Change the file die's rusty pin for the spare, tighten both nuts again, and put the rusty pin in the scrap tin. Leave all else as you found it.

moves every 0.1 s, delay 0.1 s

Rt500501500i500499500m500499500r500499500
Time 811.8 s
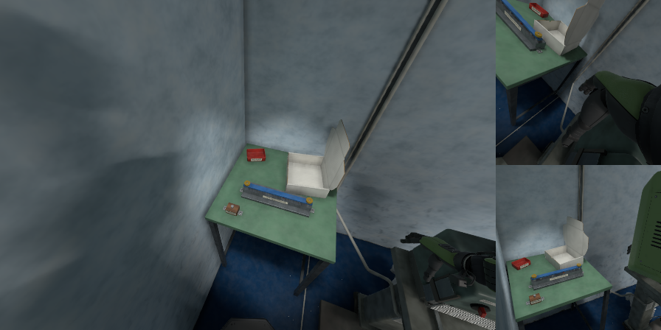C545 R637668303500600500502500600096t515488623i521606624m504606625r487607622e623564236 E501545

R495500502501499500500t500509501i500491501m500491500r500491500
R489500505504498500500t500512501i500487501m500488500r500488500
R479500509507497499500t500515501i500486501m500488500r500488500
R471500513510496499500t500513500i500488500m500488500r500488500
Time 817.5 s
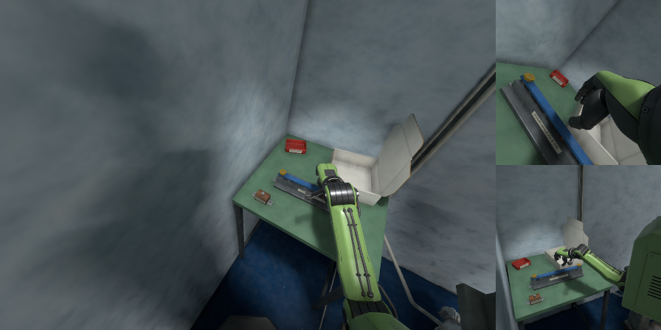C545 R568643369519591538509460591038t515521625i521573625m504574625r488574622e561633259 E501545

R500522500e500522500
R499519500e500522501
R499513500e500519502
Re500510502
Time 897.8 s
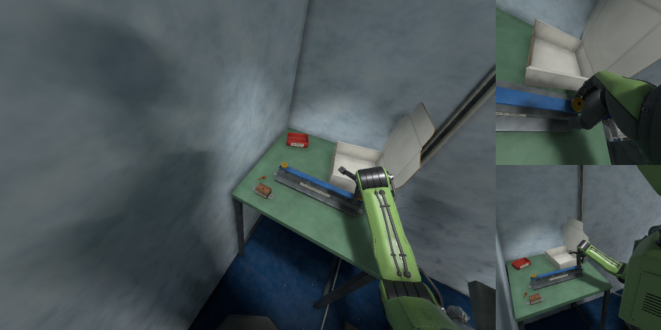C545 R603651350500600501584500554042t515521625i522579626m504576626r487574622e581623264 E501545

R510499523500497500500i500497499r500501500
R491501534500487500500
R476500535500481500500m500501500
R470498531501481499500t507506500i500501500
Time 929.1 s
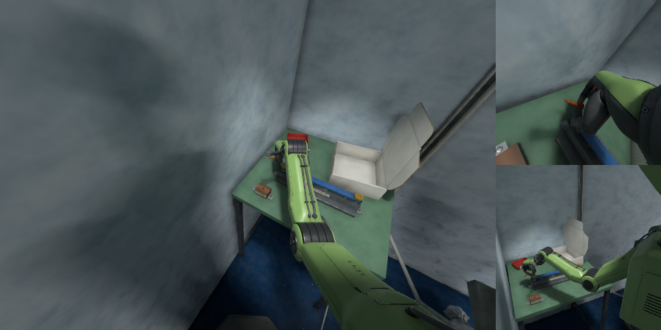C545 R529642400491598518508483598003t518534606i518558608m506544563r490542557e535615296 E501545

R529453494510513507500
R530453492510513508500
R529454489510513508500
R530454488510513508500
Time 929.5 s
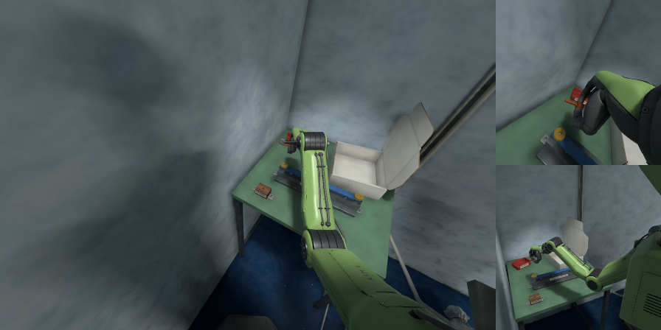C545 R541623398486593535528470591003t518534606i518558608m506544563r490542557e541618293 E501545

R530456486510513508500
R532457486510513509500
R533458487509513509500
R537459488508514509500
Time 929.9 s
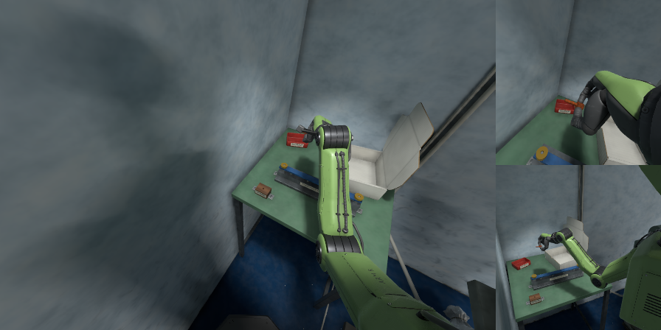C545 R554604393483585550549463579003t518534606i518558608m506544563r490542557e550619291 E501545

R539462490507515509500
R543466493506515509500
R546470497504515509500
R549473499503516508500
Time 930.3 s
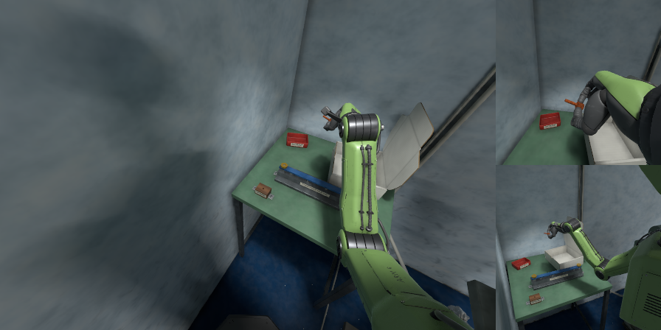C545 R570589389484577562568463563003t518534606i518558608m506544563r490542557e562615291 E501545

R550477500502516508500
R552481501502516508500
R554483501501516508500
R555486499500516507500
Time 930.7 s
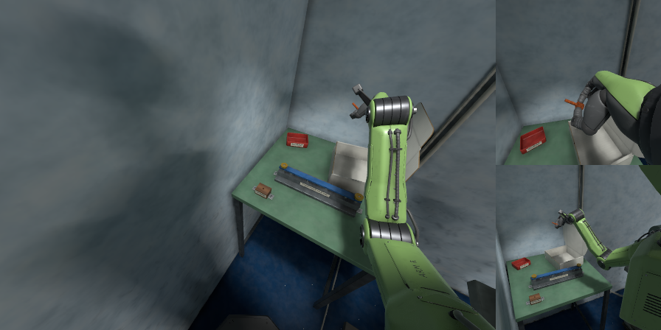C545 R590580390489573567584471545003t518534606i518558608m506544563r490542557e574606294 E501545

R555487498500515507500
R555489496500515508500
R555490494500515508500
R555492491499515508500
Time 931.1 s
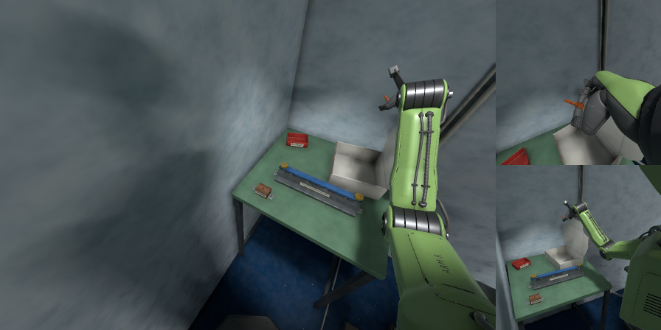C545 R613575389496573568595481526003t518534606i518558608m506544563r490542557e583596295 E501545

R555494489499515508500
R555496486499515509500
R554498483500515509500
R552500480500515509500
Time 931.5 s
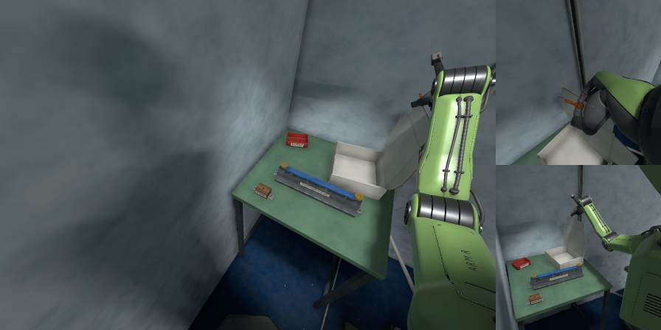C545 R635573385501574568600494505003t518534606i518558608m506544563r490542557e590586295 E501545

R551502477499515510500
R550505474499515510500
R547507472499515510500
R540508473499513510500
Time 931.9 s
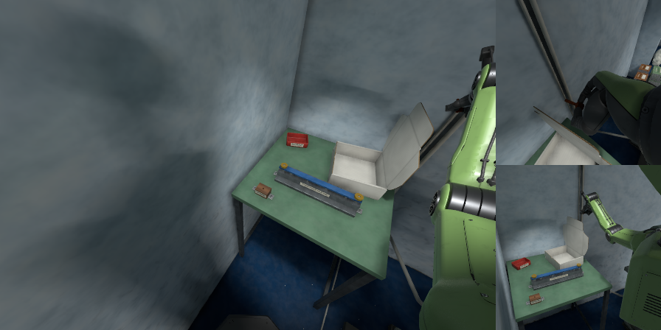C545 R656574376505575566598508484003t518534606i518558608m506544563r490542557e596577294 E501545

R533508475499511509500
R524507480500509507500
R516506485500507505500
R508503492
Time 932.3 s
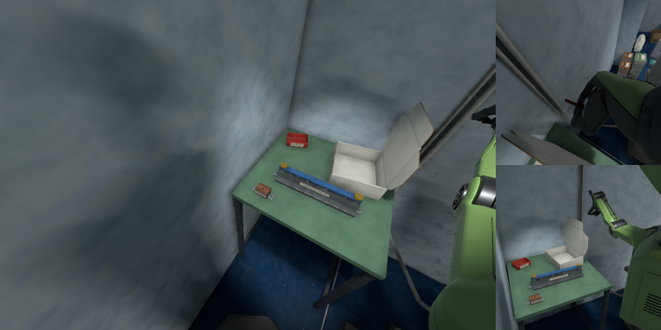C545 R669577367506576565593519469003t518534606i518558608m506544563r490542557e600570291 E501545

hold
hold
hold
hold
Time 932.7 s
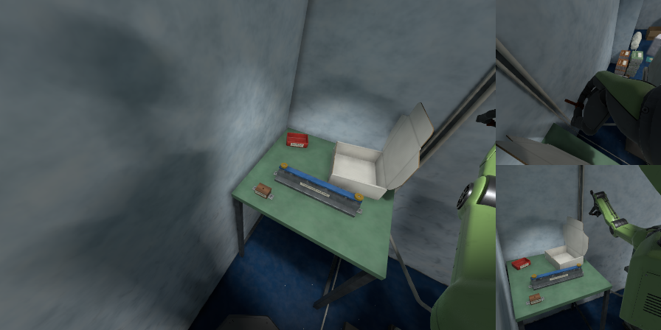C545 R670578366506576565592520468003t518534606i518558608m506544563r490542557e601569290 E501545

hold
B504500492
B511500478
R501500500 B519499460
R502501500 B526499445
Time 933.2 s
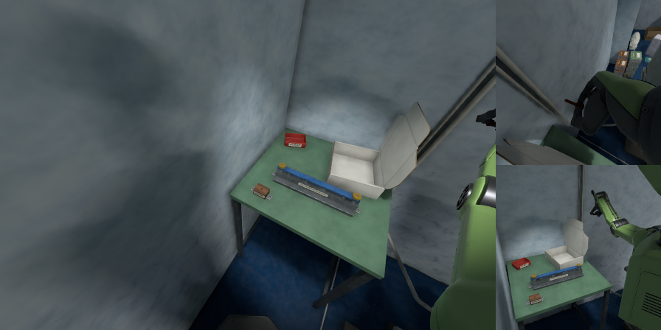C545 R670577366506576565592520468003t518534606i518558608m506544563r490542557e601569291 E501545

B531498435
R501501499 B535498429
R501500499500500500500 B536497425
B536498426
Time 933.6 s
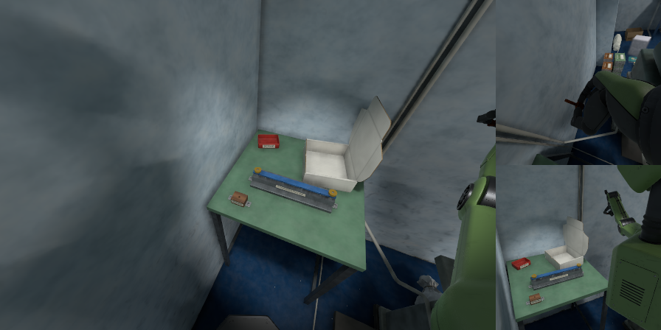C545 R671578365506576564592520467003t518534606i518558608m506544563r490542557e601569290 E501545

B533498432
B529498441
R498499500 B523499451
Rt499502500i501494497m500501500r500501499 B515499468
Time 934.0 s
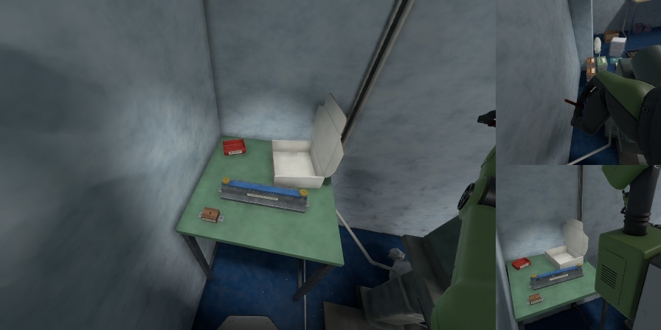C545 R671578365506576564592520467003t518534606i518558608m506544563r490542557e601569290 E501545

B507499485
R497499500 B502500499
R497499500t500504498i501495497 B500500511
B499500522
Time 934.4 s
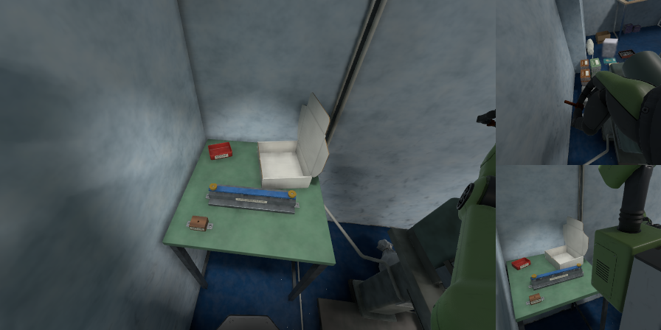C545 R670578365506576565592520467004t517533607i519557607m506545563r490543556e601569290 E501545

R498500502 B499500531
B500500540
R498500501 B501500548
B500500557
